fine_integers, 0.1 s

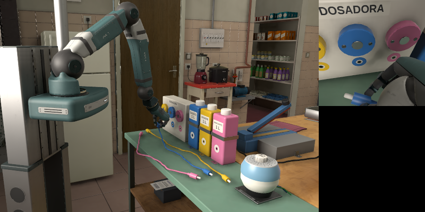R 303 443 71, -33 49 -81, 94 12 -32, 4, tips 15 33 124, 18 60 125, 7 44 63. Base. Camera 605 -914 488, -21 95 -22, 98 22 1
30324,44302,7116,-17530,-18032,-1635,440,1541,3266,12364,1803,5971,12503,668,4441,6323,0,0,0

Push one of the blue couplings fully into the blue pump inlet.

31321,45235,7444,-18804,-15552,-1304,0,1999,5768,11362,1997,3575,11412,669,4488,6271,35,-1,-3
